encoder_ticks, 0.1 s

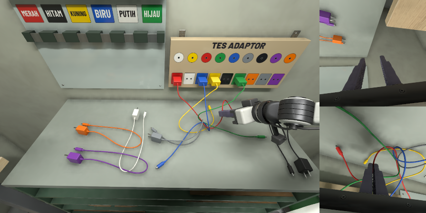R joints 23 98 -47 129 -142 34 -118, 467 -395 80, 71 4 -71, -5 100 1, 3. L joints 83 90 -73 132 -116 67 -130, 484 369 214, 70 2 -71, -3 100 0, 40. Torso joints 377. Base. Head -16 43. Camera 150 -23 501, 70 -20 -68, -28 -96 0
2310,3165,1514,3512,437,2438,702,3,2996,3067,1220,3550,731,2806,565,40,377,0,0,2048,1866,2538

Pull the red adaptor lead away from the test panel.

2310,3165,1514,3512,437,2438,702,4,2996,3067,1220,3550,731,2806,565,40,377,0,0,2048,1868,2537
